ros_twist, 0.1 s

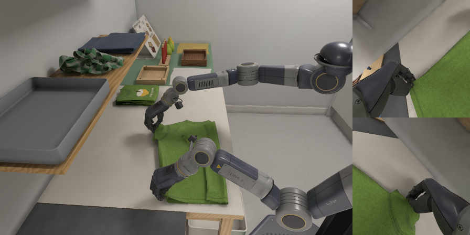R 735 -244 850, 7 2 -100, 94 32 7, 0, tips 14 51 120, 23 54 126, 5 57 126, -12 48 121, -27 50 109. L 647 81 835, 7 0 -100, -100 -5 -7, 0, tips 11 -49 121, 22 -55 125, 5 -60 126, -12 -51 122, -27 -54 109. Base. Camera 545 588 1505, 9 -81 -57, -100 -9 -2

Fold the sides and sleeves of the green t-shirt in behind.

right_twist: {linear: {x: 0.036, y: 0.004, z: -0.042}, angular: {x: -0.03, y: 0.08, z: 0.11}}
right_gripper: {position: 0.000}
right_thumb: {thumb_x: 0.000, thumb_y: 0.000, thumb_z: 0.000}
right_index: {index_x: 0.000, index_y: 0.000, index_z: 0.000}
right_middle: {middle_x: 0.000, middle_y: 0.000, middle_z: 0.000}
right_ring: {ring_x: 0.000, ring_y: 0.000, ring_z: 0.000}
right_little: {little_x: 0.000, little_y: 0.000, little_z: 0.000}
left_twist: {linear: {x: 0.017, y: 0.003, z: -0.016}, angular: {x: 0.00, y: 0.08, z: 0.00}}
left_gripper: {position: 0.000}
left_thumb: {thumb_x: 0.000, thumb_y: 0.000, thumb_z: 0.000}
left_index: {index_x: 0.000, index_y: 0.000, index_z: 0.000}
left_middle: {middle_x: 0.000, middle_y: 0.000, middle_z: 0.000}
left_ring: {ring_x: 0.000, ring_y: 0.000, ring_z: 0.000}
left_little: {little_x: 0.000, little_y: 0.000, little_z: 0.000}
cmd_vel: {linear: {x: 0.000, y: 0.000}, angular: {z: 0.00}}
